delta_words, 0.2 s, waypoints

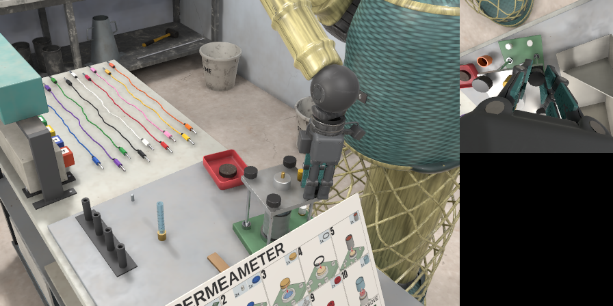R 203 631 757, -1 100 0, 2 0 -100, 26. Base. Camera 840, 2 59 81, 100 -4 0

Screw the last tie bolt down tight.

R right 0 cw 1 open 12 B500500500
